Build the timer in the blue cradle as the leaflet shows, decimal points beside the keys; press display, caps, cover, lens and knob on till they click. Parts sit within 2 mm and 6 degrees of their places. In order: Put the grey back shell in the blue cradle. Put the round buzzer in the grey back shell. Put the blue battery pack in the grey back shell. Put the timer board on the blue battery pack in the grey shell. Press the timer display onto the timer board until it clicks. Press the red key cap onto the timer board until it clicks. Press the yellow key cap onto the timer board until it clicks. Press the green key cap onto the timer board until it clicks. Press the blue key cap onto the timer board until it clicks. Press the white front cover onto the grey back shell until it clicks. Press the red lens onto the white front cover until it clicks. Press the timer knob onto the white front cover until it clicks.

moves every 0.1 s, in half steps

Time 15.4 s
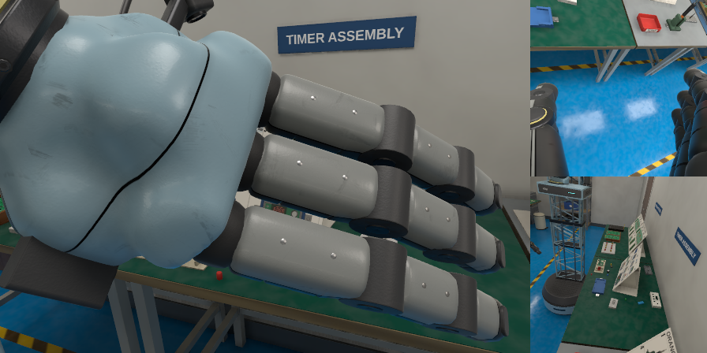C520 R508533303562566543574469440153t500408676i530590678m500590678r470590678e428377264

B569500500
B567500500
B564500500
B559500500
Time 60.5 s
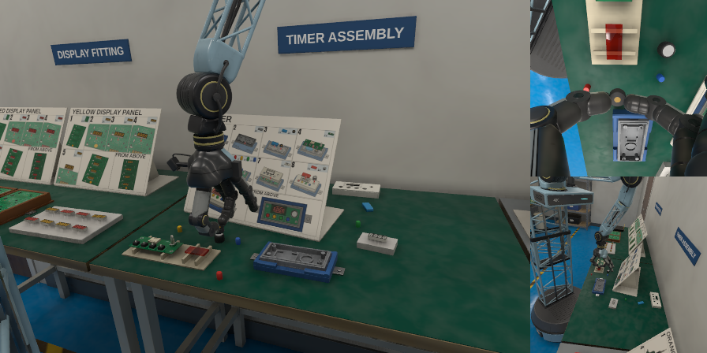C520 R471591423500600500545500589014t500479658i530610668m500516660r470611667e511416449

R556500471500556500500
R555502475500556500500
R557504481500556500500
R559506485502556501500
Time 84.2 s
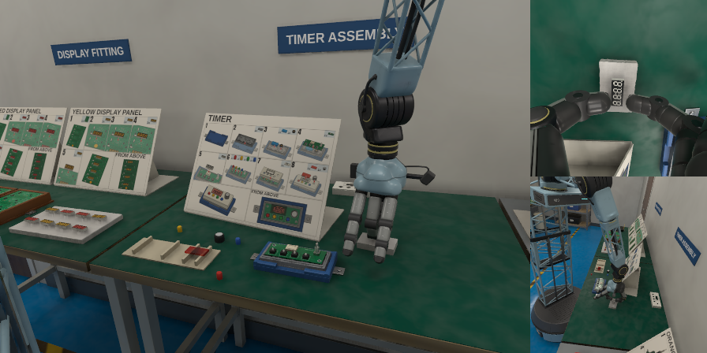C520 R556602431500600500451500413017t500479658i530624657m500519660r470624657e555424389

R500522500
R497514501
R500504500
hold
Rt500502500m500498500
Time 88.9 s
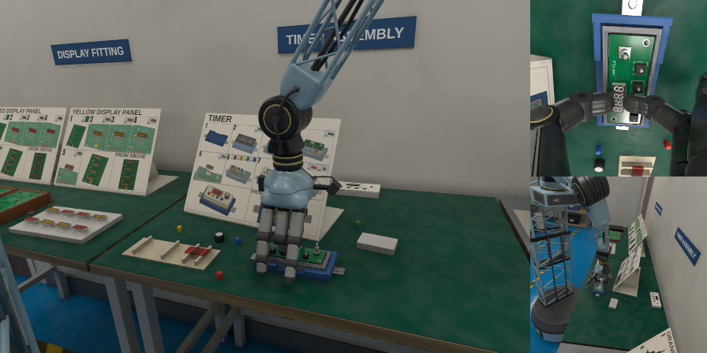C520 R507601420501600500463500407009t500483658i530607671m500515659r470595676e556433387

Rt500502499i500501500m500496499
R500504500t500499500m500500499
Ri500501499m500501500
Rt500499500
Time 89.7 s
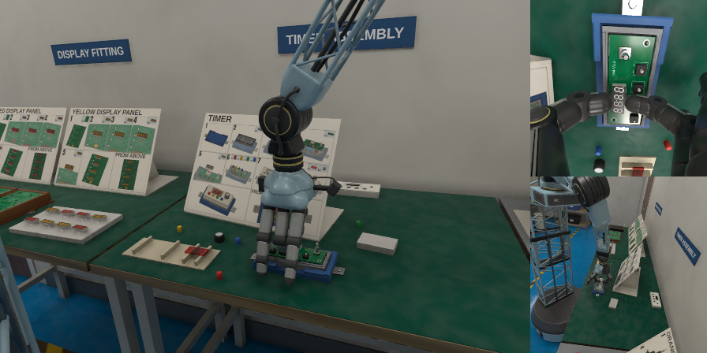C520 R507602420501600500463500407015t500480658i530606671m500518660r470595676e556433387

R498476499i500503498r500507497
R490456496498498496500t500501500i500518486r500530481
R461454490490494486500i500514490m500499500r500521487
R430468485483488478500i500512491r500516489
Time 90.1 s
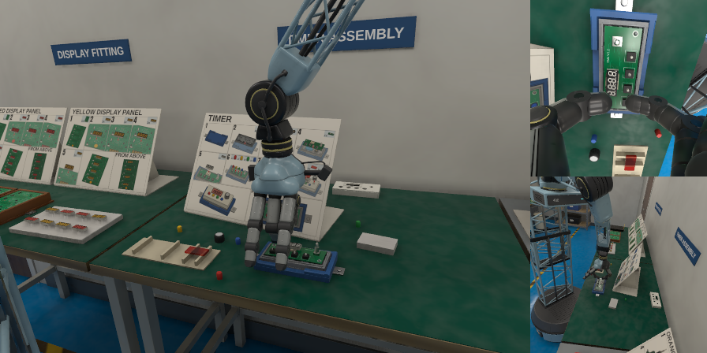C520 R502594419507600496466498406014t500480658i530621661m500518660r470617663e555428390

R414488482479484473500i500506495r500508493
R416506481478484470500
R418514480480486471500
R418516480480484471500
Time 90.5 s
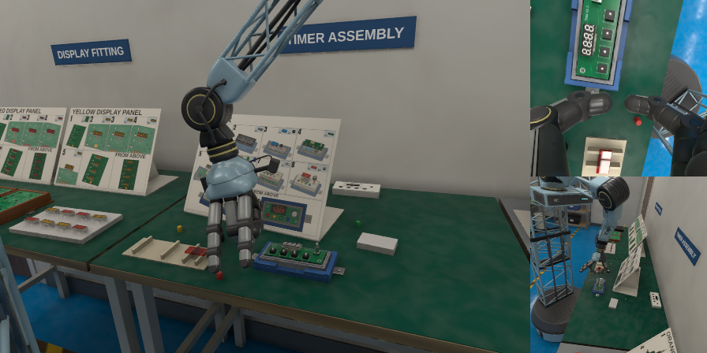C520 R485594414527595484476491403014t500481658i530625657m500517660r470624657e543438414

R420516481483484471500
R422516482483484471500
R423516480485484472500
R433514482487486475500
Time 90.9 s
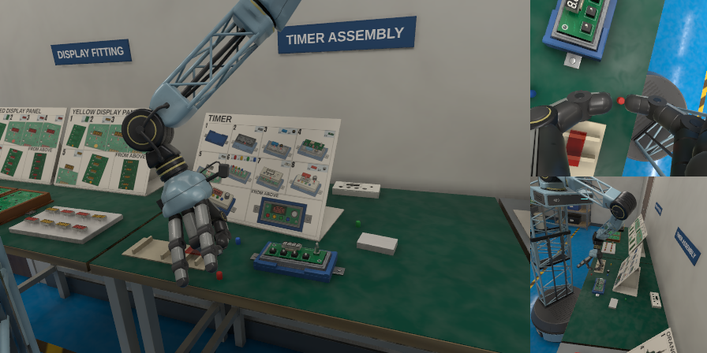C520 R470597410548585478485484403014t500481658i530625657m500517660r470624657e521455437

R447512486489488479500
R470506491494492487500
R489502495
hold
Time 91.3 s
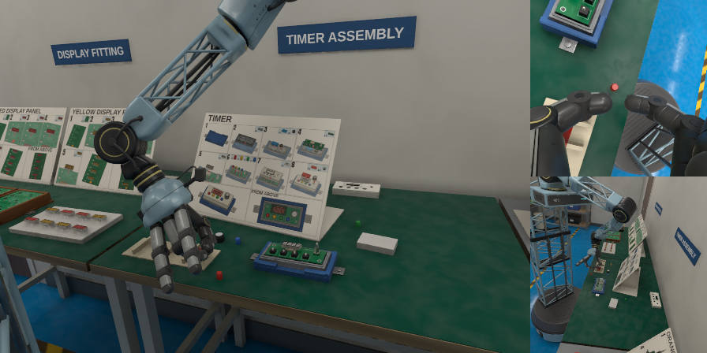C520 R465598409555580478488481402014t500481658i530625657m500517660r470624657e509464445

hold
R512518496
R523534493
R523536493
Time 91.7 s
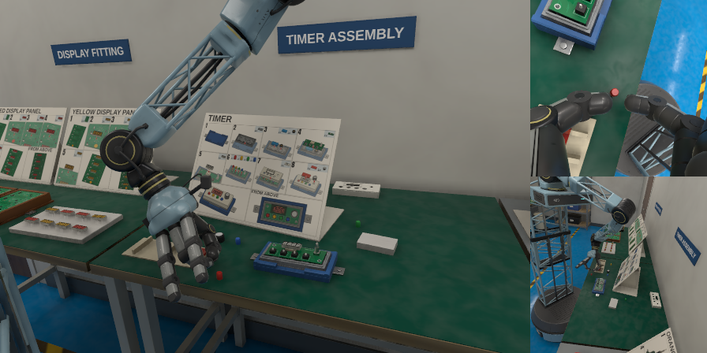C520 R468603408555580478488481403014t500481658i530625657m500517660r470624657e509466444

R515530498
R506528499
R503524499
R501514498
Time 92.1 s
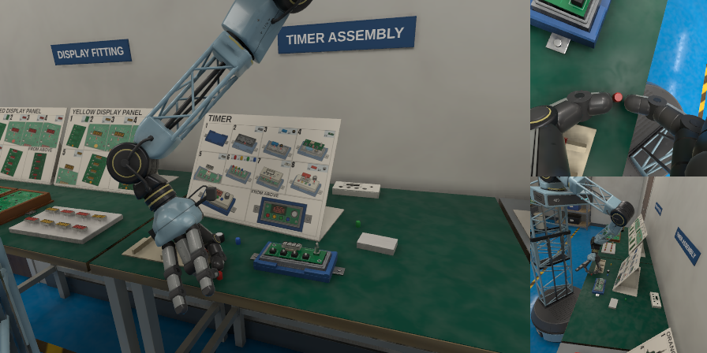C520 R469609407555580478488481403014t500481658i530625657m500517660r470624657e509469443

R500504500
hold
Rt500501500m500499500
Rt500505500m500496500
hold
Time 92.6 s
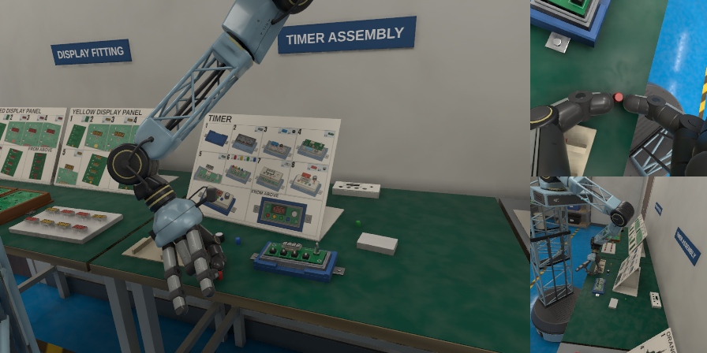C520 R469609407555581478488481403009t500483658i530625657m500515660r470624657e509470442

Rt500504500m500496500
Rt500504500m500496500
Rt500500501m500499500
Rt500500499i500499501m500497498r500498502
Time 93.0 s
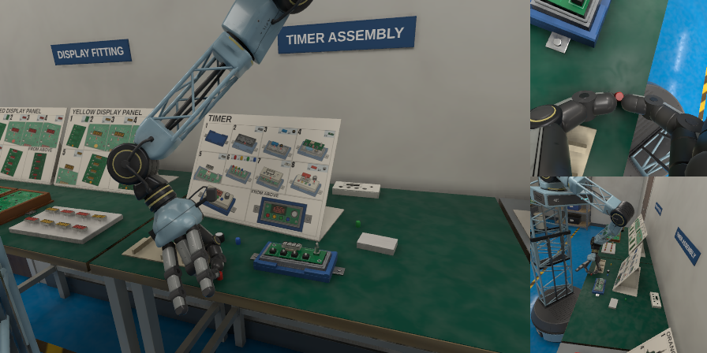C520 R469609407555581478488481403005t500485658i530625657m500513660r470624657e509470443

Ri500495504m500496497r500493506
Rt500502498i500493506m500495498r500493506
Ri500493506m500496499r500492506
Ri500492506r500492506
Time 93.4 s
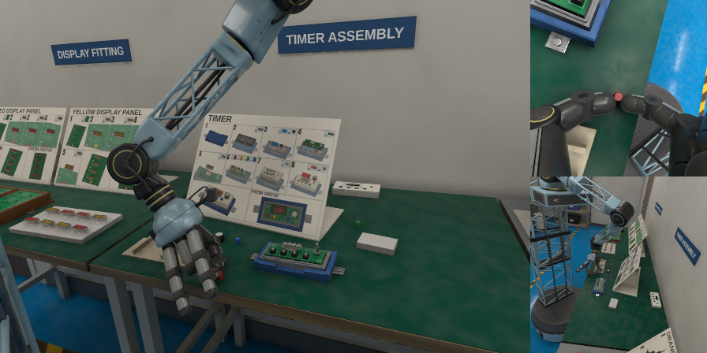C520 R469609407555581478488481403005t500484658i530618663m500512660r470616664e509470442

Ri500494504r500492506
Ri500497502r500492505
R500498500t500503498i500496503m500495497r500495503
R506484501t500505498i500493504m500492496r500495503
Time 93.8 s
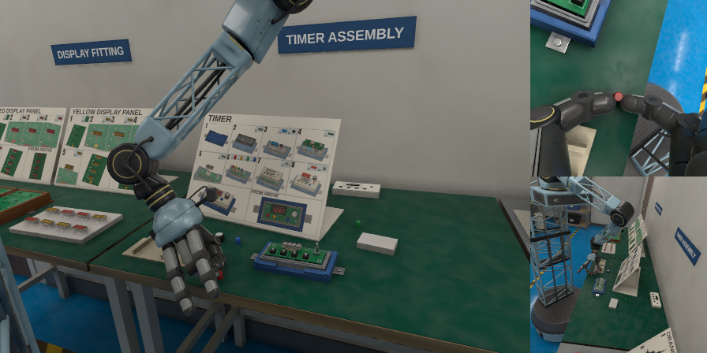C520 R469608407555581478488481403005t500484658i530611668m500512660r470607670e509470443

R516470505t500506497i500493504m500491495r500493504
R538462514503500499500i500494504r500492504
R560462521506500499500t500507496i500492504m500490495r500493504
R575464527507500500500r500494503
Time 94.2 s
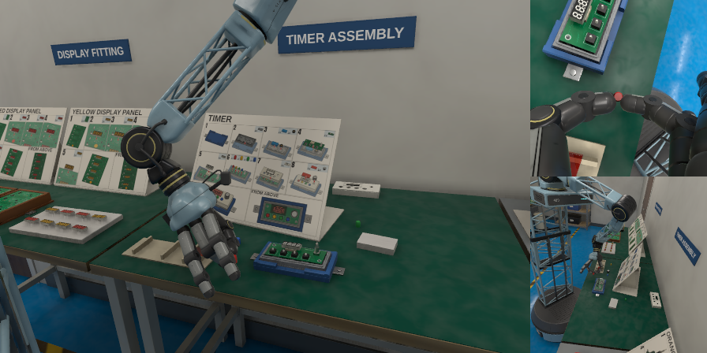C520 R479600411555581480488484402005t500484658i530601673m500512660r470599674e515460441

R580466531507500500500
R579470528507500500500i500495502r500497501
R570478524507500500500
R551494517
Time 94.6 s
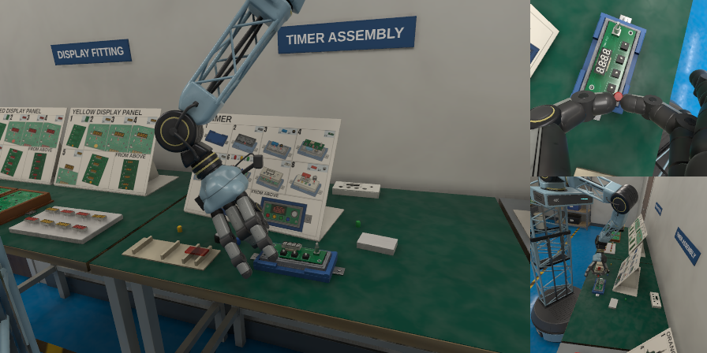C520 R494595417555582484488489401005t500484658i530595676m500512660r470595676e525446436

R529508511503500499500
R511510505
hold
hold
hold
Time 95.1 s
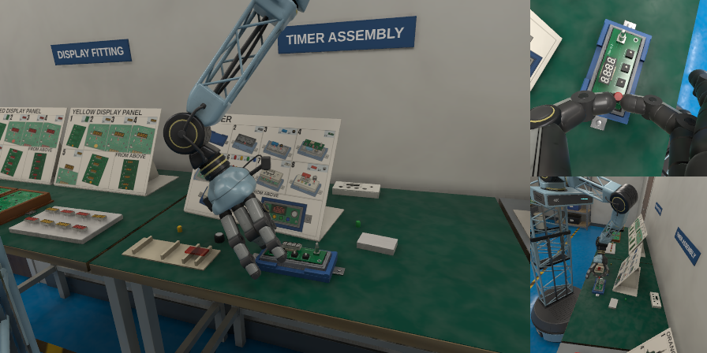C520 R497597418555582485488490401005t500484658i530595676m500512660r470595676e526446435

R500506500t500508495m500488493
R498514499r500499500
R498516499t500509495
R500514500
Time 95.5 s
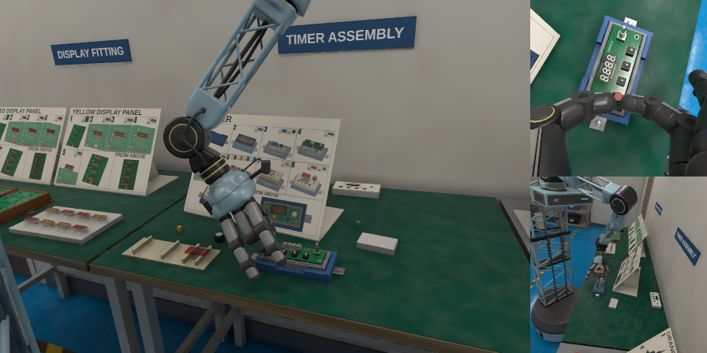C520 R497599418555582485488490401005t500485658i530595676m500512660r470594676e525448435

R500514500
R498514499
hold
R501510498
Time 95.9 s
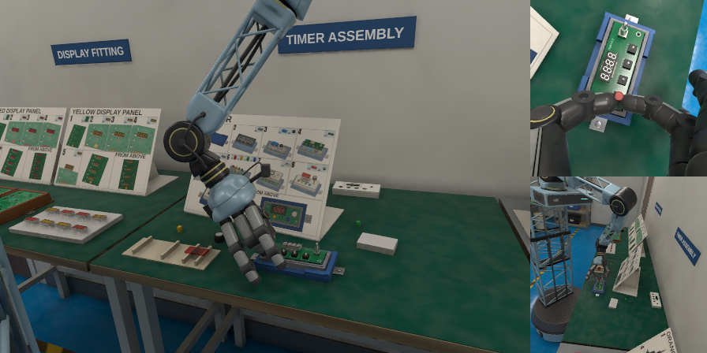C520 R496601418556582485488490401005t500485658i530595676m500513660r470594676e525450435

hold
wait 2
R501502498
Rt500506497m500490495
Rt500502499m500496498
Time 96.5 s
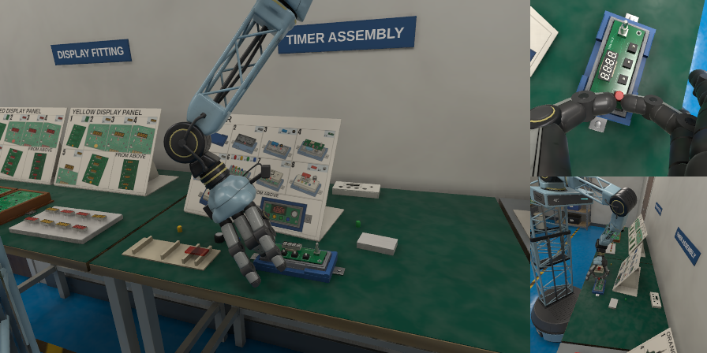C520 R496601418555582485488490401005t500485658i530595676m500513660r470594676e525450435

Rt500499500m500501500
hold
Rt500499500
R502500501t500498500m500502500
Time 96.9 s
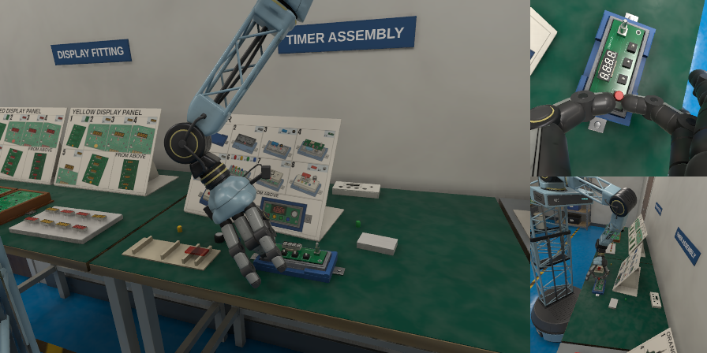C520 R496601418555582485488490401007t500484658i530595676m500514660r470594676e525450435

Rt500497500i500502499m500503500r500502499
hold
R500494500i500507497r500507497
R497470501i500515492r500517491
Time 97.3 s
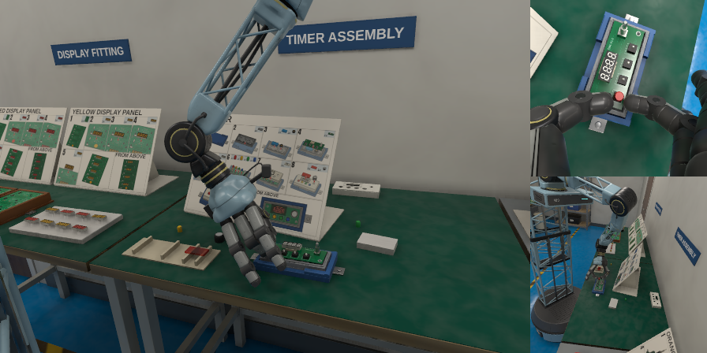C520 R497600418555582485488490401012t500482657i530600674m500516660r470599674e525450435

R492444505501496503500i500517490m500501500r500520488
R469436521501482510500i500516489r500519488
R445444536502468515500i500514490r500512492
R426472551503458521500i500510492r500508494
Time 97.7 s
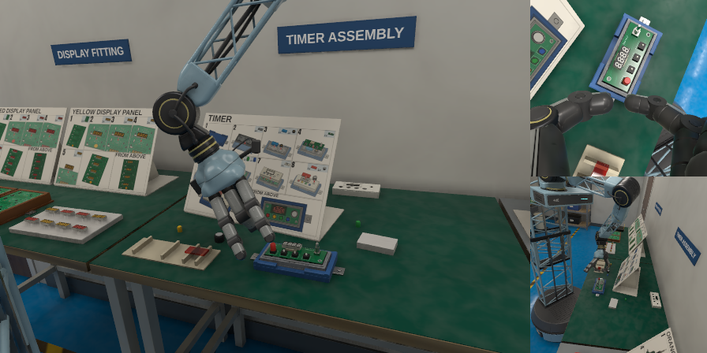C520 R488588424550587495505491401013t500481657i530621660m500517660r470621660e525438437

R418498560501454524500i500506495
R414516562499452528500r500502498
R413520564497450528500r500502498
R413520564495448527500i500505496
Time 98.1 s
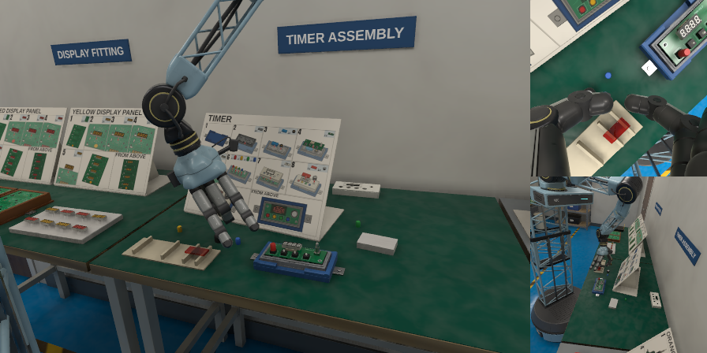C520 R469591437532594508542494409013t500481657i530621660m500517660r470622659e518434444

R415520565493448526500r500503497
R415520565489450526500i500503497
R414520567486450527500
R415520565485450524500
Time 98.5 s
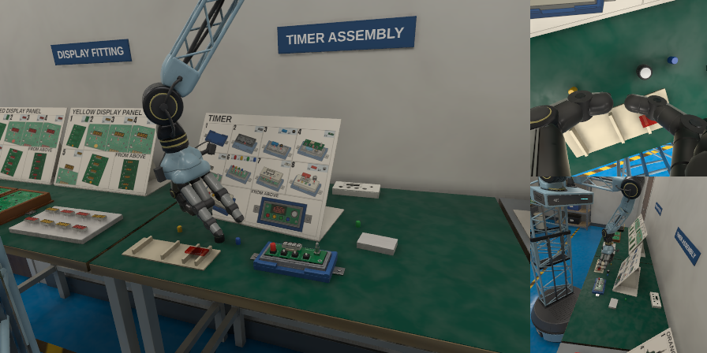C520 R451596451511599508573497432013t500481657i530625657m500517660r470622659e506430453

R422518562485454521500r500504496
R438514551485462517500
R456510536491474511500
R477506519494486506500
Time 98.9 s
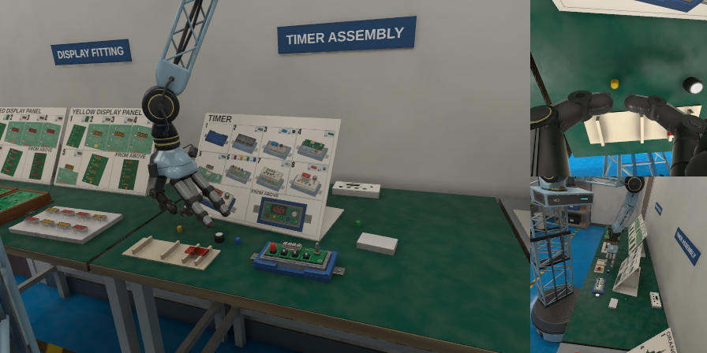C520 R438599460501600500588500452013t500481657i530625657m500517660r470622659e487424463

hold
hold
hold
R500516500
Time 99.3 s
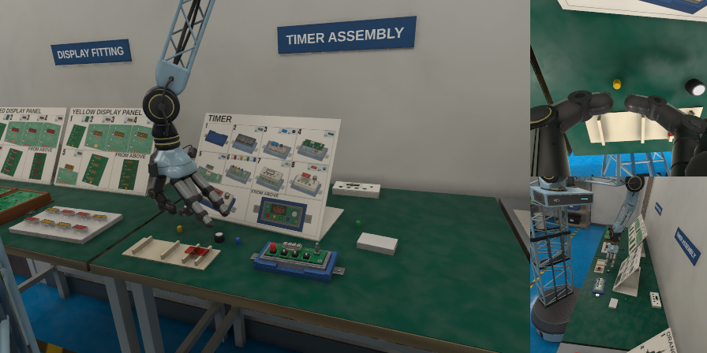C520 R438599460500600500588500453013t500481657i530625657m500517660r470622659e484423465

R498532499
R498536499
R500530500
R500524500
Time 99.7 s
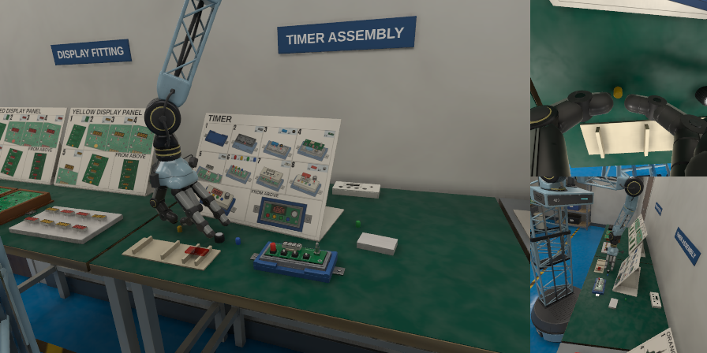C520 R438606460500600499588499453013t500481657i530625657m500517660r470622659e484430465

R501522498
hold
R500504500
hold
R500500500t500501500m500498500r500503498
